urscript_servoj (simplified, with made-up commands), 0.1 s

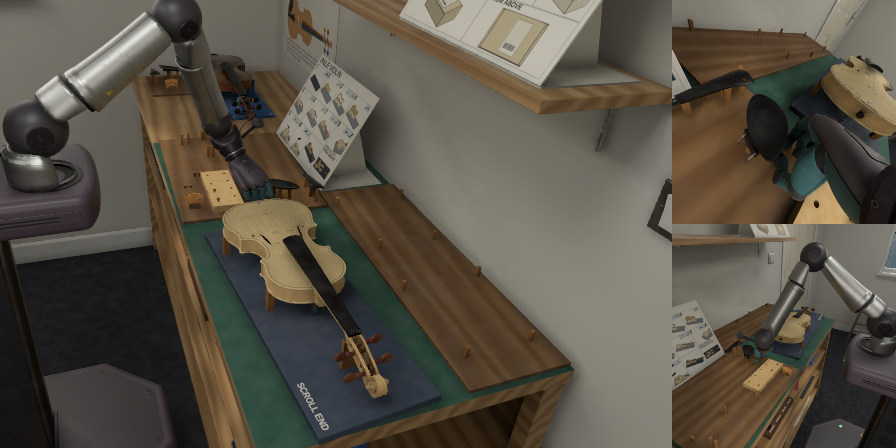R joints -7 55 25 100 97 -58 -17, 552 106 11, 21 7 -97, 33 -94 0, 4, tips 18 33 106, 18 61 107, 6 43 73, -10 40 65, -21 39 59. Torso joints 707. Base. Camera 150 -1195 775, 37 77 -52, 92 -39 8
servoj([-0.1210, 0.9625, 0.4290, 1.7483, 1.6885, -1.0056, -0.2977])
rq_move(245)
set_thumb([0.018, 0.033, 0.106])
set_index([0.018, 0.061, 0.107])
set_middle([0.006, 0.043, 0.073])
set_ring([-0.010, 0.040, 0.065])
set_little([-0.021, 0.039, 0.059])
set_torso([0.707])
set_base([0.000, 0.000, 0.0000])

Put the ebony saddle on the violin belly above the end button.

servoj([-0.1230, 0.9755, 0.4250, 1.7427, 1.6811, -0.9977, -0.2781])
rq_move(236)
set_thumb([0.017, 0.030, 0.106])
set_index([0.018, 0.063, 0.108])
set_middle([0.006, 0.043, 0.074])
set_ring([-0.010, 0.040, 0.066])
